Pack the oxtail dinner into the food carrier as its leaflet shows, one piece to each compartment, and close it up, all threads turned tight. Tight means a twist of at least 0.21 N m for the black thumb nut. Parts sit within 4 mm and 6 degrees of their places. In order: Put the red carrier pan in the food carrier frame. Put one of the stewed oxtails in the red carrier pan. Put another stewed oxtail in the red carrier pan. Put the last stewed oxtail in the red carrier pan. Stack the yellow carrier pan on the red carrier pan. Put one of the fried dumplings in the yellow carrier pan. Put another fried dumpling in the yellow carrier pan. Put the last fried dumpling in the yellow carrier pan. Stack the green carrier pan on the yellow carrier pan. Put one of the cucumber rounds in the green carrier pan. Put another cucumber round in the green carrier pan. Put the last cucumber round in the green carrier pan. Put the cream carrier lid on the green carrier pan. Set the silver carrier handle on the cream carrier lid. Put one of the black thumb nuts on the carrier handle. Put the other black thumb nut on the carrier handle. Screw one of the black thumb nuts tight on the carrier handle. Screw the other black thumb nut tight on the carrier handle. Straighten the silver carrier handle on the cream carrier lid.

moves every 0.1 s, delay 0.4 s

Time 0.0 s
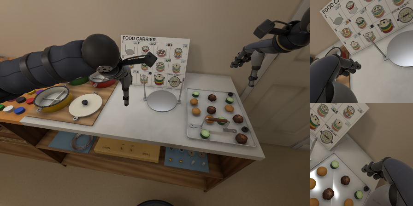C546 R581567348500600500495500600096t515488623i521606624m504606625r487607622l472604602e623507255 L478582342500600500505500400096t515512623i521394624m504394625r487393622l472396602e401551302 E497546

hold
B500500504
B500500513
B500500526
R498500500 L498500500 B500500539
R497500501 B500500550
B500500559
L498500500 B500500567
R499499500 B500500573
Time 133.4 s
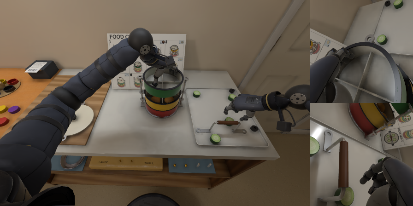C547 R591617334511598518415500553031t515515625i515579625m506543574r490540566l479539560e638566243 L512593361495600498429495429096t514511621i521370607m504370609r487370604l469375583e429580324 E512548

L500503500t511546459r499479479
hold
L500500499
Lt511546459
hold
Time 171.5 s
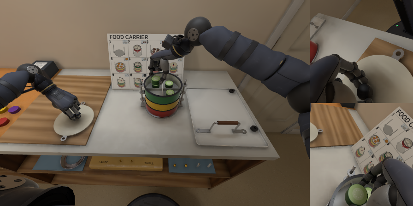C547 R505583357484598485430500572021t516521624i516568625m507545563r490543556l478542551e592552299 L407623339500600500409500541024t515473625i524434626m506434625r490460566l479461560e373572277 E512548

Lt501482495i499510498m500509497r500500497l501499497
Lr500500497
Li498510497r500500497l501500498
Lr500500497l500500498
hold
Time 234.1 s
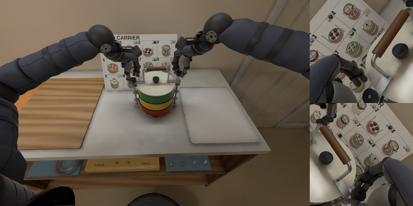C547 R530582366500600500455500589020t515529624i524564625m506564625r490543556l478541551e602538293 L478589369500600500461500408039t518484625i524429625m506429625r490460567l478461560e397560313 E512548

L527500487i501506499e516497513
L523500503e518497514
Rt500513496i499494498m500494498 L514499521i500501500m500505499e517499513
L496500519
L480501510i500499500
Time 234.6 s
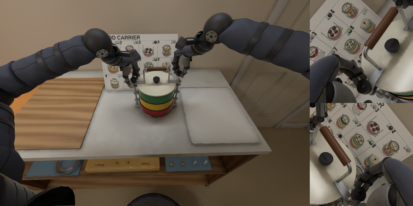C547 R530582366500600499455501589020t515529624i524564625m506564625r490543556l478541551e602538292 L480589361500600500461500408036t515477624i524427626m506426626r490460567l478461560e396560311 E512548

L476500510
L477499514t495498500
L478500501m500499500
L482501483t495492499
L500501479t499497500
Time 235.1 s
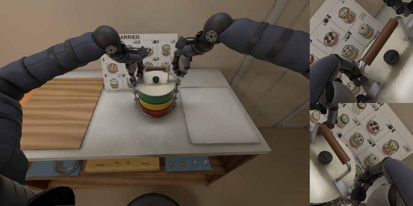C547 R530582366500600499455500589020t514529624i524564625m506565625r490543556l478541551e602538292 L482589366500600499460500408034t520479624i524430625m506430625r490460567l478461560e399560314 E512548

L519498485t501500500
L528499486t501501500
L527500486i500505500e514497512
L518500495i500504500m501503499
L505499506i500501500m501506499
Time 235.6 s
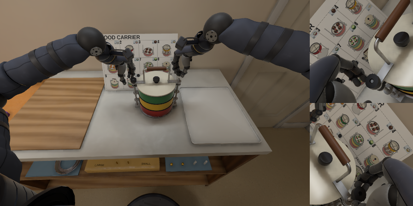C547 R530582366500600499455501589020t514529624i524564625m506565625r490543556l478541551e602538292 L474589364500600500461500408033t514476624i524428625m506429625r490460567l478461560e393560308 E512548

L492500512m500502500
L485500511
L488500506
hold
L500500499
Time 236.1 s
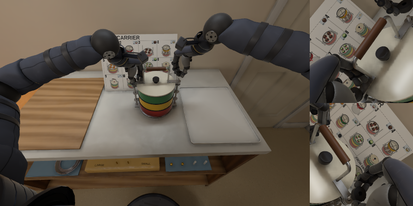C547 R530582366500600499455500589020t514529624i524564625m506565625r490543556l478541551e602538292 L484589361500600500461500408033t515477624i524430625m507429625r490460567l478461560e399560314 E512548

Rt502513497
hold
R500502500
R500504500
R501506500
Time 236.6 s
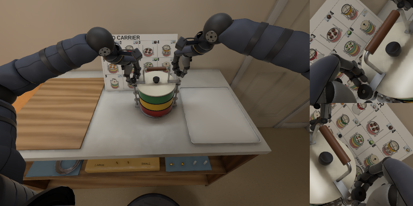C547 R530582366500600499455500589020t514529624i524564625m506565625r490543556l478541551e602538292 L480589364500600500461500408033t515477624i524430625m506430625r490460567l478461560e397560312 E512548

R501506499
R501506499
R501504500
R501503500
R500503500
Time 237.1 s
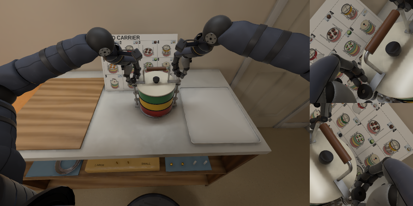C547 R530584366500600499455500589020t514529624i524564625m506565625r490543556l478541551e602539292 L480589364500600500461500408033t515477624i524430625m506430625r490460567l478461560e397560312 E512548

R500504500
R500504500
R500504500
R500504500
R500503500
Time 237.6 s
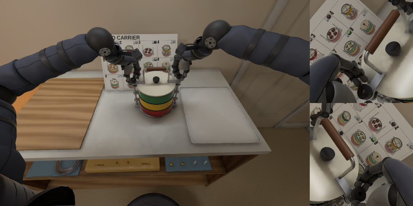C547 R530586366500600499455500589020t514529624i524564625m506565625r490543556l478541551e603540292 L480589364500600500461500408033t515477624i524430625m506430625r490460567l478461560e397560312 E512548

R500502499
hold
hold
Rt501508498i499496499m500496498 L500501500t500494500i500505500m500505500
Rt500501500i500499500m500499500 Lt500490500
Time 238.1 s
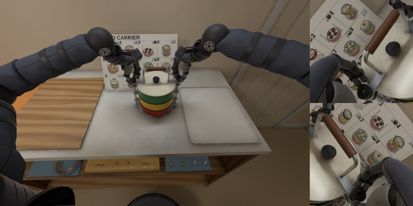C547 R530588366500600499455501589020t514529624i524564625m506565625r490543556l478541551e603542292 L480589364500600500461500408033t515477624i524430625m506430625r490460567l478461560e397560312 E512548

Rt500499500i500501500m500501500 L500501500t500495500i500505500m500505500
Rt500497500i500502500m500502500 Lt500501500i500505500m500506500
Rt500496500i500503500m500503500 Lt501493498i499504499m500504498r500500499l501500499
Rt500495500i500505500m500504500r500499501l500499501 Lt503475492i498510497m499511495r500500497l501500498
Rr500498504l500499504 Lt505461482i497517493m499517491l501500497
Rt501498500i500502500r500499503l500499503 Lt505459480i497518493m499519491r500500497
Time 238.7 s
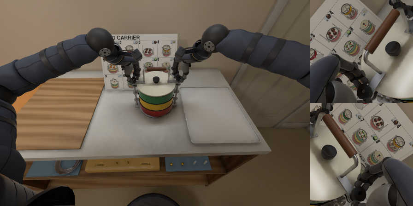C547 R530588366500600499455500589022t514528624i524565625m506566626r490543556l478541551e603542292 L480590364500600500461500408023t515472625i524434625m506434626r490460567l478461560e397560312 E512548

R499500500r500499507l501499506 Lt505461481i497519493r500500497l501500497
R491500497 Lt505463482r500500497
R484500492l501499504 Lt504465483i498517493m500517492r500500497l500500498
R487500488r500500502 Lt504468486i498515494m501515493r500500497l500500498
R497500488 Lt503471488i498513495m501514494l500500498
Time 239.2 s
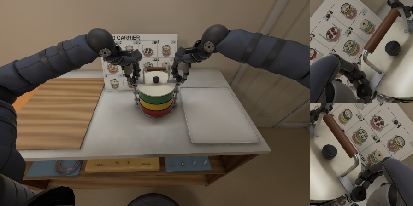C547 R530589366500600499455500589032t514523624i524571625m506571625r490541559l478540554e603542292 L480590364500600500461500408017t515469624i524437625m505436625r490460564l479461557e397560312 E512548

R511500498 Lt502473490i497513496m501513495r500499497l500499498
R521501510e508501495 Lt502474490i497512496m500512495
R527501513e509500494 Lt502475491l500499499
R528501512m499496499e510504494 Lt501477491i497511496m499511495r500499499l500499499
R512500518m499496499e495503504 Lt501477492
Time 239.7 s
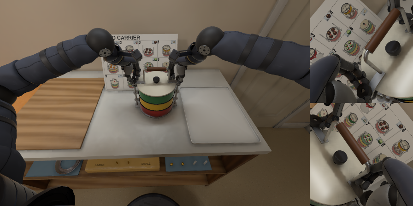C547 R526589361500600500455500589033t515523624i524571625m506571625r490540565l479539559e603541292 L480590364500600500461500408018t515469624i525437625m506436625r490461559l479461554e397560312 E512548

R494500524i499495499m500499499 Lt501476491r500499499l500499499
R481500511 Lt503473490i498512496m500513495r499499499
R479500492m500501500 Lt503471489i498513496r499498499
R477499488 Lt503470488m500513494
R475499491t506503500i500501500 Lt503471488
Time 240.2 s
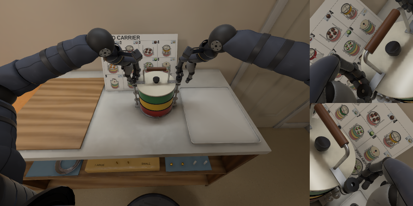C547 R535589368500600499455500589033t515523624i524572626m506570625r490540566l479539559e604542291 L479590364500600500461500408018t514470624i523437625m505436625r490459557l478459552e396560312 E512548

R485500484t508507500 Lt503472489
R502500476t505508499
R518500487t501502500 Lt503473489m501512495
R525500505t499500500
R527501512t498499500e511501493
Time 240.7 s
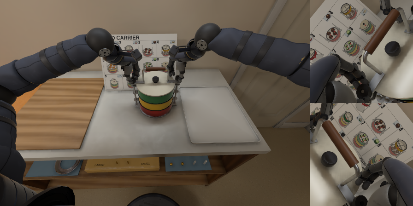C547 R525588368500600499455501589039t512517625i524570625m506571625r490540566l479539559e597541295 L479589364500600500461500408018t514470624i523437625m505436625r490457556l478458551e396560312 E512548

R526501512m500495499
R511500518i499497500m500497500 Lt502473490
R493501524i499495500
R482500510
R480500492m500501500 Lt502474490i498512496m500512495
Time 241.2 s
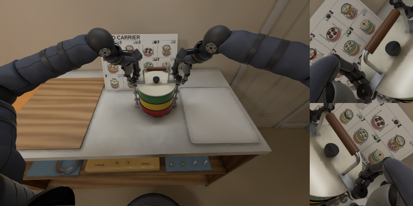C547 R532589364500600500454500589035t516523624i525573625m506573625r490540566l479539559e605541290 L480590364501600500461500408018t515470624i524437625m506436625r490457556l478458551e397560312 E512548

R477499488
R474499492t506503500i500501500 Lt501475491i499511496m500511496
R485500484t508507500
R502500475t506509500e516493489 Lm500512495
R519500486t501502500 Lt502476491m500511495
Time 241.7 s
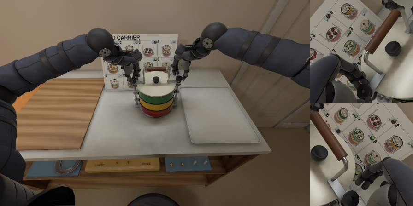C547 R530589370500600499455501589035t510521624i524570625m506570625r490540566l479539559e601542293 L480590364500600500461500408018t515470624i523437625m506436625r490457556l478458551e397560312 E512548

R525499505t499499500
R526501513t498498500
R526501512m499494499 Lt503474490i497511496m499513495
R512501518i499497500
R494501525i499495499m500499500
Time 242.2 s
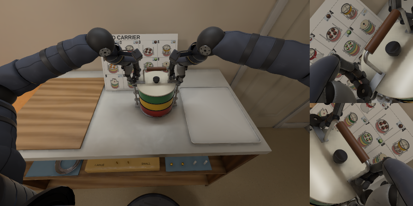C547 R527588362500600500455500589032t517524624i524571625m507573626r490540566l479539559e603540292 L480589364500600500461500408018t514470624i525437625m506436625r490457556l478458551e397560312 E512548

R481500511 Lt504473490i497512496
R479500491m500501500e493493503 L499500501500500500500t504472489m500513494
R477499487i500501500
R475499492t506503500
R485500485t507506500
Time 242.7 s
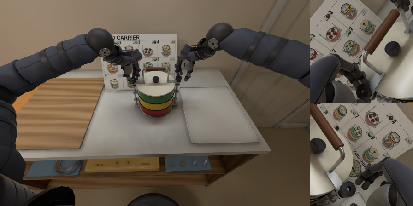C547 R534589371499600499455500589033t515523624i524571625m506570625r490540566l479539559e601543293 L479589364500600500461500408018t513470624i524437625m505436625r490457556l478458551e396560312 E512548

R502500476t504508499
R518500486t500502500
R525500505
R526501513t498499500e510503494
R526501512m499495499e509501494 Li498514495m501513495
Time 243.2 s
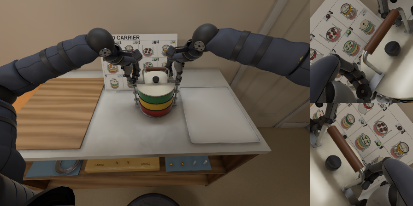C547 R524589366500600499454501589034t516521625i524571625m506571625r490540566l479539559e599540294 L480590364500600500461500408018t514470624i523437625m505437625r490457556l478458551e397560312 E512548

R511500519m500496499
R494500525i499494500m500499500
R482501511i500498500
R479501491m500501500
R477499488t502500500 Lt503473490i498513496m500512495
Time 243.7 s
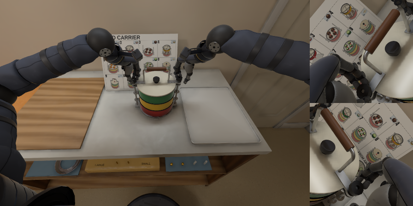C547 R535588365500600500454500589035t515523624i524575626m506571625r490540566l479539559e606541290 L480589364500600500461500408018t514469624i523437625m505436625r490457556l478458551e397560312 E512548

R474499491t508502501
R485500484t509506500e500493499
R502500476t506508499 Lt503475491i497511496m500511495
R518500487t500502499 Lt502476491i497511496
R525500505t498500500 Lt502477492
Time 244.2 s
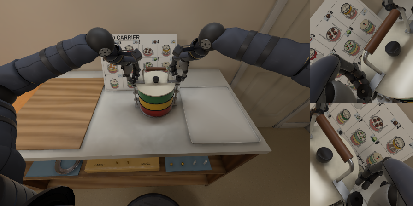C547 R528588369500600499455501589038t509518624i524570625m506571625r490540566l479539559e599541294 L479589364499600500461500408018t514470624i524437625m506436625r490457556l478458551e396560312 E512548

R527501512
R526501512m499495499 Lt503475491
R511501519
R494501525i499495499m500499500 Lt503474490i498513495m500512495
R481500510 Lt503473490
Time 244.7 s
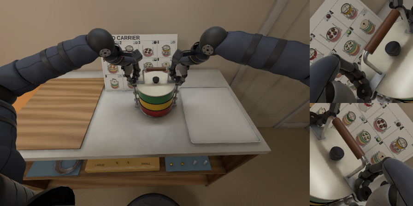C547 R529589363500600500454500589034t516524624i524571625m507575626r490540566l479539559e603540292 L479590364500600500461500408018t514470624i524437625m506436625r490457556l478458551e396560312 E512548

R479500491e493494503
R477499488i500501500e492493503 Lt503472489m499512495
R475499492t506503500e487494506
R485499484t508507500
R502500475t505508499
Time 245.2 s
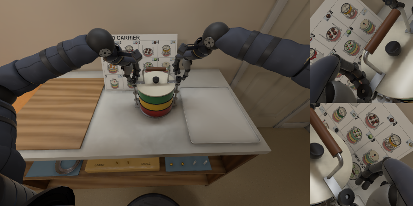C547 R532589371500600499455501589033t513522624i524570625m506570625r490540566l479539559e601542293 L480590364500600500461500408018t515470624i525438625m507436625r490457556l478458551e397560312 E512548

R518500486t501502500
R525500505t499500500
R527501513t498499500
R527501511
R514501510i499497500m499496499
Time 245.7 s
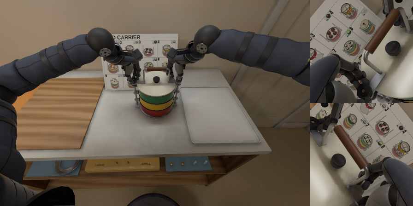C547 R525588362500600500455500589032t517523624i524571625m506570625r490540566l479539559e602539292 L480589364500600500461500408018t515469624i525437625m506436625r490457556l478458551e397560312 E512548

R499501509i499494500m500499500
R485500502e490496506
R482500495i500499500m500501500e492493504
R488499495
Ri500501500
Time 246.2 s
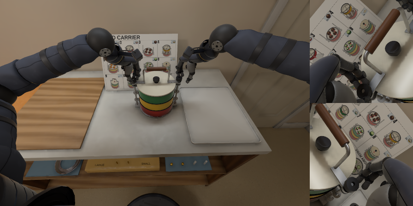C547 R536589366500600500455500589034t515523624i524573625m506570625r490540566l479539559e606542290 L479589364500600500461500408018t514470624i525438625m506436625r490457556l478458551e397560312 E512548

hold
hold
R492500496
R485501491
R487500488
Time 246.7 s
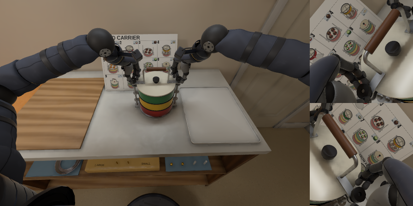C547 R530589366500600499455501589032t515523624i524570625m506571625r490540566l479539559e602540292 L479590364500600500461500408018t514470624i525438625m506436625r490457556l478458551e397560312 E512548

R497500488
R511500499
R521501510
R527501513
R527501512m500496499 Lt504472489i496514495
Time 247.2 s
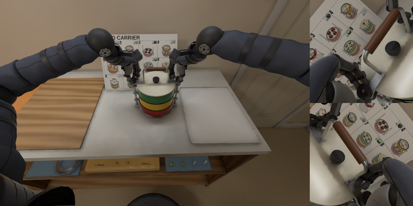C547 R526589363500600499455500589033t515523624i524571625m506571625r490540566l479539559e601539293 L480590364500600500461500408018t514469624i525437625m506436625r490457556l478458551e397560312 E512548

R512500519m500496499
R493500525i499494499m500499500
R481500510i500498499e483496510
R479501491
R477500488i500501500
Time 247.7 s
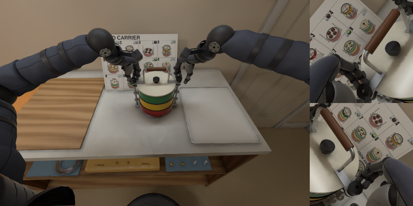C547 R535589366500600500454500589035t515523624i525575626m506571625r490540566l479539559e606541290 L480590364500600500461500408018t514469624i524437625m506436625r490457556l478458551e397560312 E512548

R475500492t506502500
R485500485t508506500
R502500476t505508499
R518500486t501503500
R525499505t499500500
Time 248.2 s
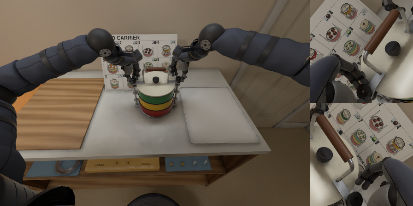C547 R528589369500600499455501589038t509518624i524570625m506570625r490540566l479539559e599540294 L479590364499600500461500408018t514470624i523437625m505436625r490457556l478458551e396560312 E512548

R527501512t498499500e510500493
R526501512e509501494
R511500519i499497500m500497499e495503504
R494501525i499494500
R482501511i500498500
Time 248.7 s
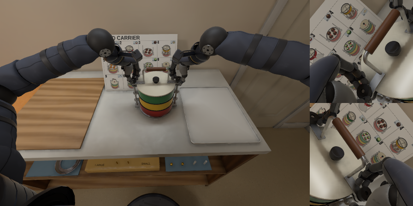C547 R529589363500600500454500589034t516524624i524571625m507575626r490540566l479539559e604540291 L479590364500600500461500408018t515470624i523437625m505437625r490457556l478458551e396560312 E512548

R479500491
R477499488m500501500
R475500492t506503500 Lt502472489i498514495
R485500484t507506500
R502500476t505508500
